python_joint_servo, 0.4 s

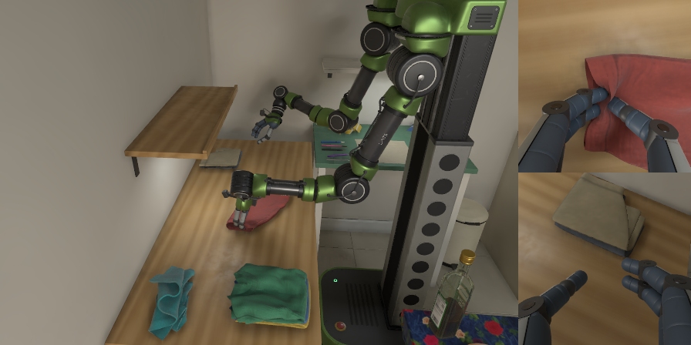R joints 38 13 88 47 -113 22, 561 -411 102, 64 16 -75, 43 -88 19, 40, tips 0 -29 146, 12 28 147, -12 28 146. L joints 2 13 81 41 -95 75, 569 156 21, 17 -4 -99, -23 -97 0, 3, tips 0 12 146, 12 -5 147, -12 -11 147. Torso joints 669. Base. Camera 396 1254 891, 8 -86 -51, -100 -9 -1
right.servo_j([0.664, 0.230, 1.536, 0.817, -1.965, 0.380])
right.gripper.move(0.040)
right.move_thumb(0.000, -0.029, 0.146)
right.move_index(0.012, 0.028, 0.147)
right.move_middle(-0.012, 0.028, 0.146)
left.servo_j([0.027, 0.232, 1.412, 0.716, -1.665, 1.308])
left.gripper.move(0.003)
left.move_thumb(0.000, 0.012, 0.146)
left.move_index(0.012, -0.005, 0.147)
left.move_middle(-0.012, -0.011, 0.147)
torso.move(0.669)
base.move(0.000, 0.000, 0.000)

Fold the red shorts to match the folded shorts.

right.move_thumb(0.000, -0.030, 0.145)
left.servo_j([0.025, 0.229, 1.425, 0.716, -1.671, 1.318])
left.gripper.move(0.000)
left.move_thumb(0.000, -0.013, 0.132)
left.move_index(0.012, 0.014, 0.136)
left.move_middle(-0.012, 0.010, 0.137)
